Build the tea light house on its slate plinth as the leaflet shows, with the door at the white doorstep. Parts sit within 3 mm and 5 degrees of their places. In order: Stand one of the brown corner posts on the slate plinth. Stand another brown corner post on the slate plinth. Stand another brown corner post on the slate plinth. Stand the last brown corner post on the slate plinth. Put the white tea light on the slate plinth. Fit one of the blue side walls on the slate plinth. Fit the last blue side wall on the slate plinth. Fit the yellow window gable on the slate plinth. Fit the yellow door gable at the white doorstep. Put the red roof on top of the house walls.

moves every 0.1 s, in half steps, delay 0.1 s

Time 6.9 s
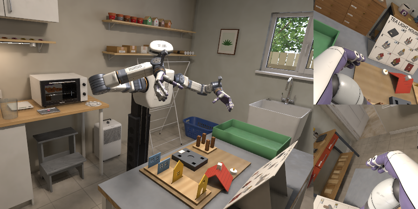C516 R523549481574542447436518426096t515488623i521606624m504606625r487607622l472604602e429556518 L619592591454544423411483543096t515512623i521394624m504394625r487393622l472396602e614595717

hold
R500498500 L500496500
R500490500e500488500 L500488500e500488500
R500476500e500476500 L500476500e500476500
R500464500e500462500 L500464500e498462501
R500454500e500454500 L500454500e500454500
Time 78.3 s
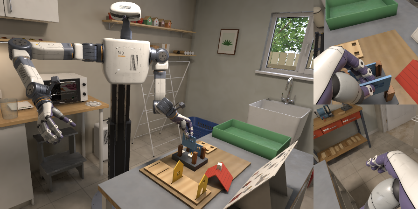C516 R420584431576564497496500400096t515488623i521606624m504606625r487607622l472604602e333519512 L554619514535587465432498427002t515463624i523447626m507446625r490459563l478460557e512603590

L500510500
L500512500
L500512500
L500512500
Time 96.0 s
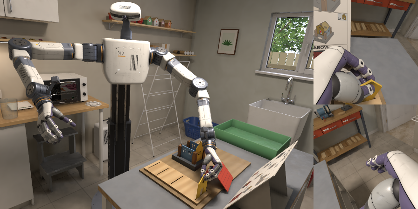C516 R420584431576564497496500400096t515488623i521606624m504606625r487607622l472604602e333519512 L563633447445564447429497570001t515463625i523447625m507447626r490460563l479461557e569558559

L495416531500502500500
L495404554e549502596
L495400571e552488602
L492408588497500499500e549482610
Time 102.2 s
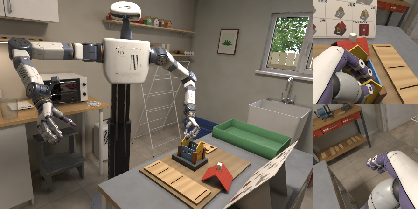C516 R420584431576564497496500400096t515488623i521606624m504606625r487607622l472604602e333519512 L554628530448564443428504569000t515462624i524447626m506447626r490458557l478459551e566561647

L500502500
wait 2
L500500500t500495498i499503499m500503499
L502496504t499500500i500501500m500501500
L513484514t500502500i500498500m500498500
L527470518t500504500i500495500m500496500
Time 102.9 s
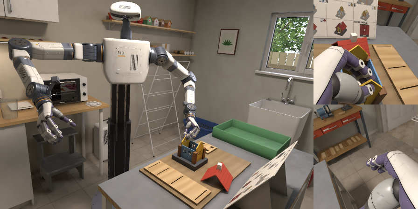C516 R420584431576564497496500400096t515488623i521606624m504606625r487607622l472604602e333519512 L554628531448564443428504569002t515463625i524447626m506447626r490458557l478459551e566560648

L545460492502496499500t500509500i502485501m500488500r500500502l500501502
L556458451504492498500t500503500i500495500m500495500r500501504l500501504
L565464413504488498500t500509499i499491499m500490499l500501503
L567476399505488497500t500505500r501503504l501502503
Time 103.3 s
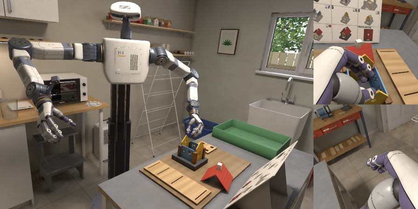C516 R420583432576564497496500400096t515488623i521606624m504606625r487607622l472604602e333519512 L562620527451565442426504567017t515470625i525437626m506438626r490458560l478460554e575552641

L566488397505486497500r500502504l501502503e544496408
L565492400507488497500e529512413
L561504401507488497500t500504500i500496500m500496500r500500502
L563512396507488497500r500500502l500499501
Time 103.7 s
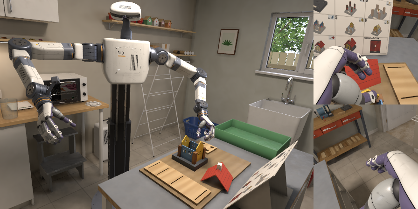C516 R420584431576565497496500400096t515488623i521606624m504606625r487607622l472604602e333519512 L575619509456568441421502561028t515475625i524431625m506431625r490461564l479462558e581553625

L562532394506486499500
L561546397506486499500r500499501l500499501
L550556411505486497500r500499501l500500501
L539552430505488497500
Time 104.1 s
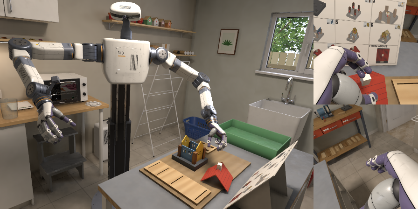C516 R420584431576565497496500400096t515488623i521606624m504606625r487607622l472604602e333519512 L587625490462571441416500554035t515478624i524428625m506428625r490460566l478461559e581560605

L524536457
L511516481
L503504496
hold
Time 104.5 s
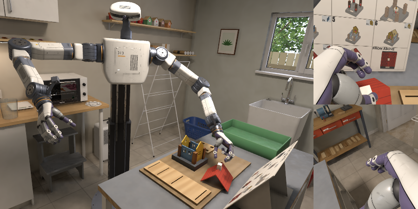C516 R420584431576564497496500400096t515488623i521606624m504606625r487607622l472604602e333519512 L591631482464572440414500551035t515478624i524428625m506428625r490460566l478461559e579564598

hold
L501522502
L501542502499498498500t500498500
L501554502t501494499i500502500m500502500r500500499
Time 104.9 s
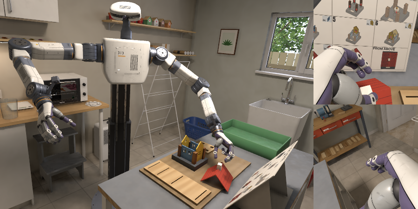C516 R420583431576564497496500400096t515488623i521606624m504606625r487607622l472604602e333519512 L592634482465572440414500551035t515478624i524428625m506428625r490460566l478461559e577566598

L500546500t500499500i500499500m500499500r499500500
L500530500t500495499i500502500m500502500r500500499
L500512500500500500500t500502500i500501500m500501500r500500501
hold
